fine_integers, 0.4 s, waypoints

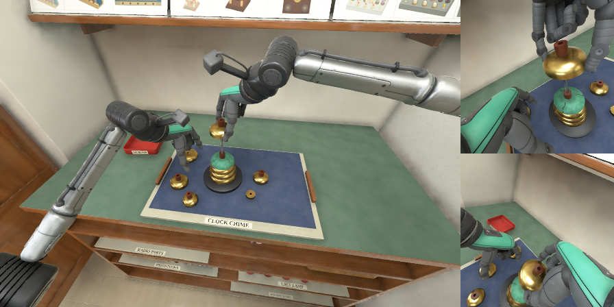R 557 -5 212, -7 27 -96, 97 25 0, 38, tips 15 10 124, 15 82 125, 6 45 63, -10 43 56, -22 42 51. L 559 82 113, -9 -26 -96, -96 29 1, 58, tips 15 3 124, 15 -96 126, 6 -43 75, -10 -41 66, -21 -39 60. Base. Camera 163 -4 484, 73 -4 -68, -5 -100 1
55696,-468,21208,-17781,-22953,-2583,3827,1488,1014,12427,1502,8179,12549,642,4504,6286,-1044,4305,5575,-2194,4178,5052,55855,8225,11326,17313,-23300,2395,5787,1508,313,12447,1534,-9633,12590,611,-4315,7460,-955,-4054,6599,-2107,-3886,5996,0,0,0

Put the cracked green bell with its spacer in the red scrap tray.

55636,-5936,25912,-18373,-22530,-2679,2353,1789,4118,11833,1816,5053,11857,643,4506,6277,-1067,4348,5556,-2144,4140,5107,56811,4781,12953,17581,-23026,2590,5810,1515,317,12450,1529,-9593,12584,613,-4316,7471,-959,-4027,6541,-2087,-3887,6008,-6,3,2
